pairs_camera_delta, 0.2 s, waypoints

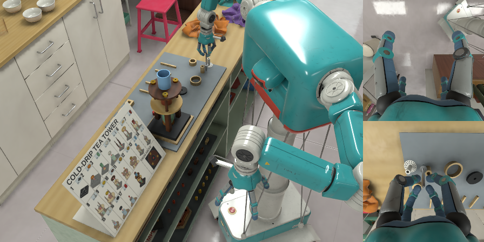R 127 -348 1937, 5 68 73, -94 28 -20, 19, tips 0 -17 123, 16 0 123, 0 16 123, -16 0 123. L 167 200 1040, 5 68 73, -34 -68 65, 126, tips 0 73 123, 73 0 123, 0 -73 123, -73 0 123. Base. Camera 2118, -5 -68 -73

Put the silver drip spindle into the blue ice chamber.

R: position x=+0 y=+0 z=+0 rotation rx=+0.1 ry=-0.1 rz=+0.0 grip=+1 thumb thumb_x=+0 thumb_y=+0 thumb_z=+0 index index_x=+1 index_y=+0 index_z=+0 middle middle_x=+0 middle_y=+0 middle_z=+0 ring ring_x=+0 ring_y=+0 ring_z=+0 | L: position x=+0 y=+0 z=+0 | base forward=+0 left=+0 turn_left=+0.0
